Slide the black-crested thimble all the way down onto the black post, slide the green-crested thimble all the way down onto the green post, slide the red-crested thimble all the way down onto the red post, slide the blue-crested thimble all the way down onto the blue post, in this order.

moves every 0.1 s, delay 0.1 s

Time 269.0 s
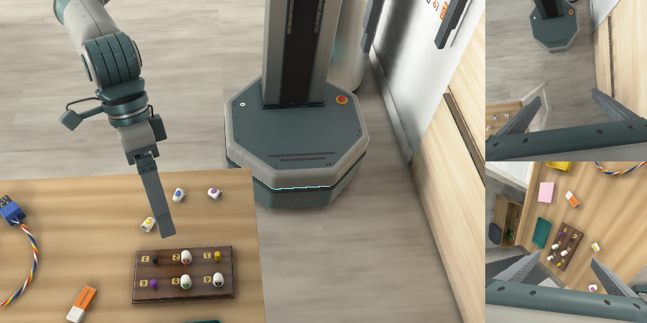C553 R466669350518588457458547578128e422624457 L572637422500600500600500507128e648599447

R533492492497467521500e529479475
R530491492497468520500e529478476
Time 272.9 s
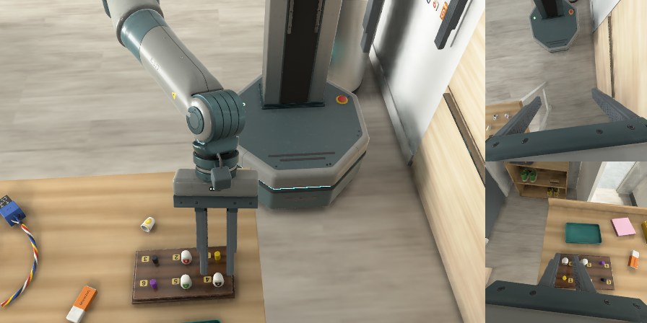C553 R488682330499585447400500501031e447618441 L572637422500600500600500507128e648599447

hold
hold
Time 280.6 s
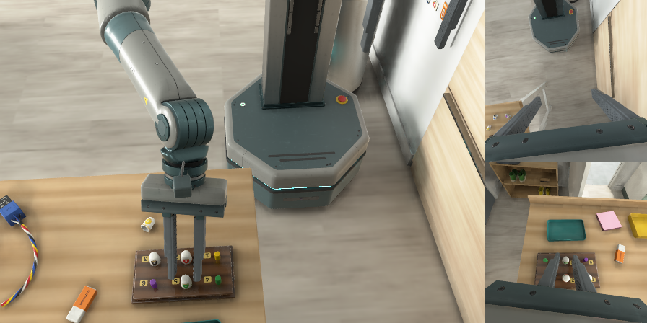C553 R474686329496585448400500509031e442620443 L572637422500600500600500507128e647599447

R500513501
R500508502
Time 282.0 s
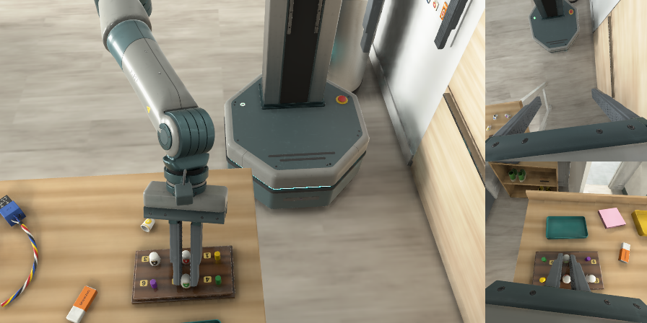C553 R474688329496585447400500509017e442621443 L572637422500600500600500507128e647599447

R510474502
R520480503
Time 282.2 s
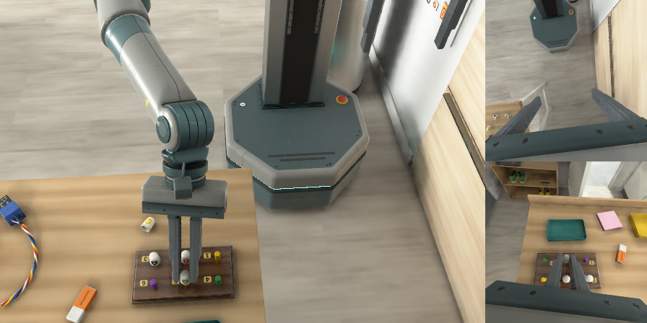C553 R474683329496585447400500509017e442619443 L572637422500600500600500507128e647599447

R532489503
R539497503
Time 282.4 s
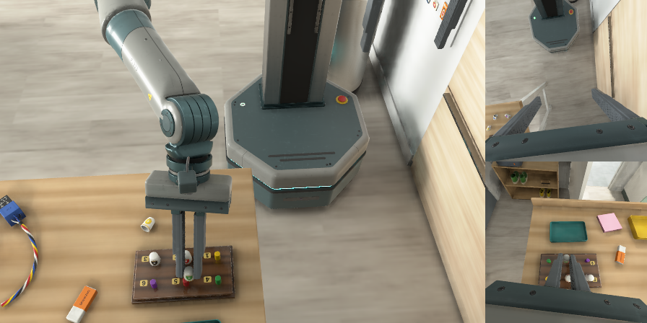C553 R478681330496585447400500509017e443618442 L572637422500600500600500507128e647599447

R535505503
R527509503
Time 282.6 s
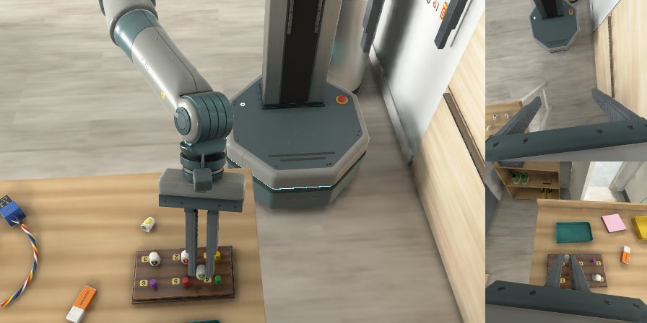C553 R484682330496585447400500509017e446618441 L572637422500600500600500507128e647599447

hold
R508504502500499500500
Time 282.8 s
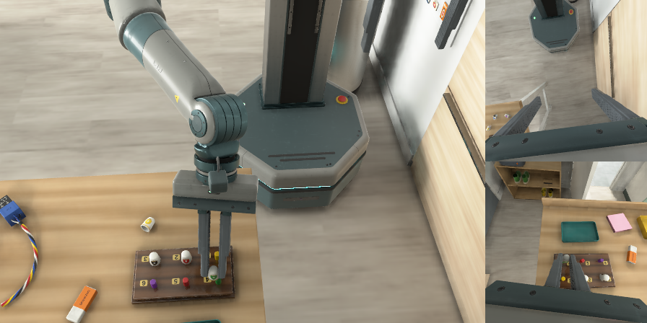C553 R487683330496585447400500509017e448619440 L572637422500600500600500507128e647599447

hold
hold
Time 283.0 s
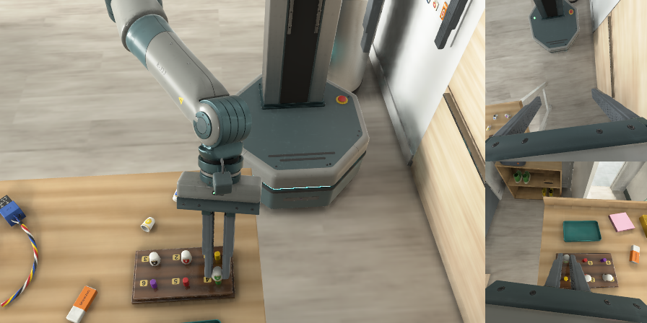C553 R488684330496585447400500508017e448620440 L572637422500600500600500507128e647599447

hold
R500501502e504500498
R500504502500500499500e503501499
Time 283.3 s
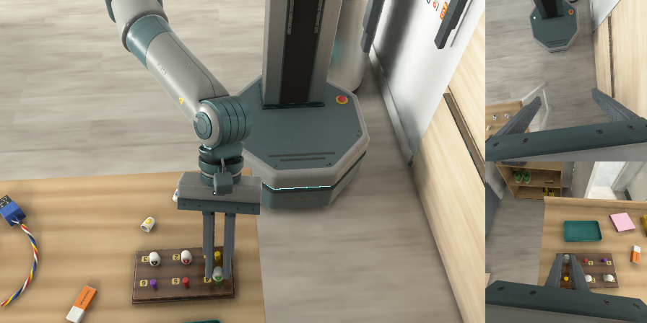C553 R488684330496585447400500508017e448620440 L572637422500600500600500507128e647599447

R500507502
R500509501
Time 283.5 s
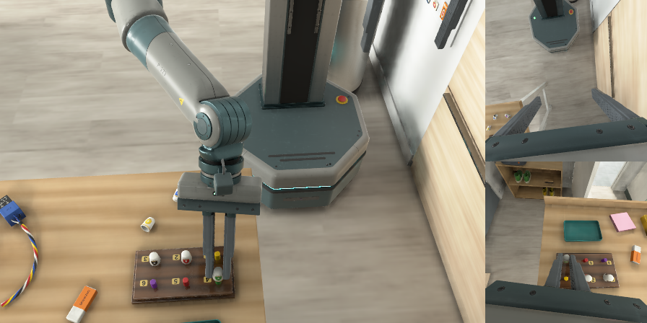C553 R488685330496585447400500508017e448619440 L572637422500600500600500507128e648599447

R500510501
R501511501
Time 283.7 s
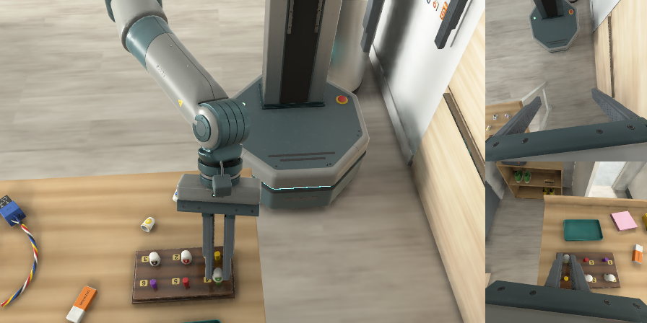C553 R488686330497585447400501508017e448620440 L572637422500600500600500507128e648599447

R501510502
R501509502
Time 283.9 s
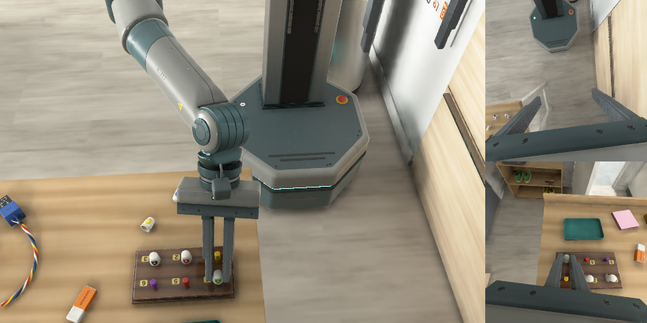C553 R488688330497585447400501508017e448621440 L572637422500600500600500507128e648599447

R500506501499500500500
R500503501499500500514
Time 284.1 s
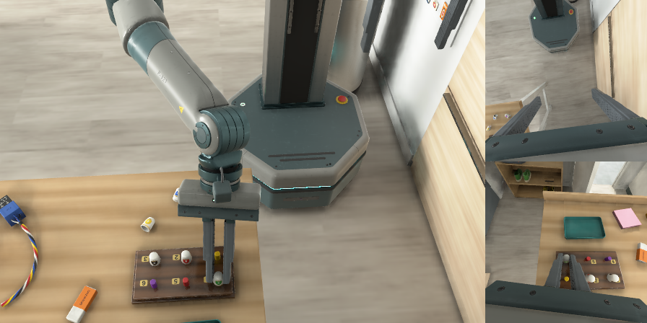C553 R488690330497585447400501508017e448622440 L572637422500600500600500507128e648599447

R500501501
hold
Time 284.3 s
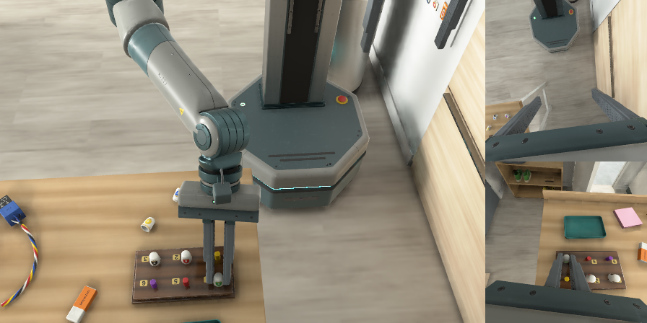C553 R488691330497585447400501508031e448622440 L572637422500600500600500507128e648599447

hold
hold
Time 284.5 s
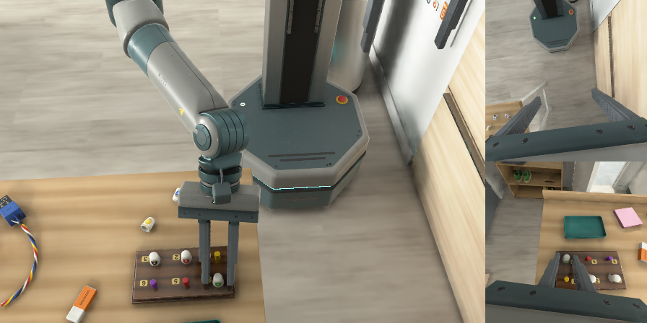C553 R488691330497584447400501508031e448623440 L572637422500600500600500507128e648599447

hold
R501490501
R499481503501500500500
R490474509504500500500
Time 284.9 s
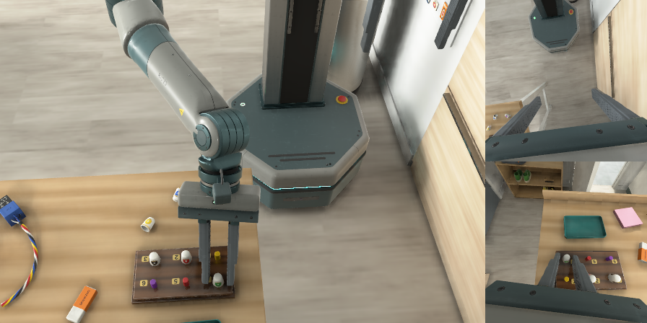C553 R488690330497584447400501508031e448622440 L572637422500600500600500507128e648599447

R479473517507501500500
R468478525511501500500
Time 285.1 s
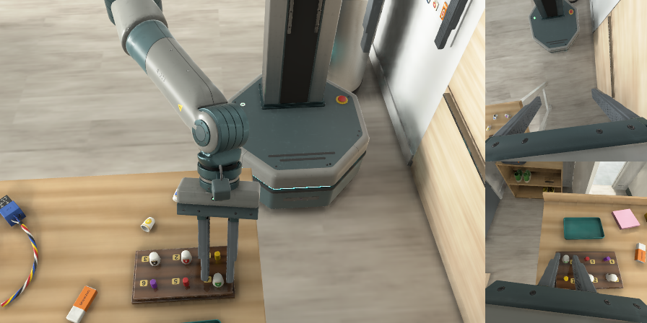C553 R486686331497585448400501508031e446619441 L572637422500600500600500507128e648599447

R463486529513501500500
R466494527513501500500
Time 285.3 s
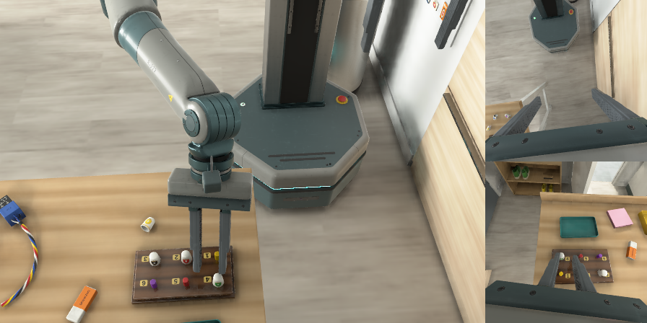C553 R481683335496588453400500509031e443617443 L572637422500600500600500507128e648599447

R475500521510500500500
R485503514
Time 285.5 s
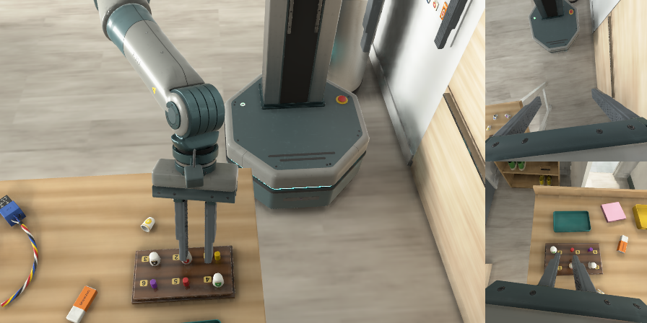C553 R476682339496591459400500509031e440616444 L572637422500600500600500507128e648599447

R493502508503500500500
hold
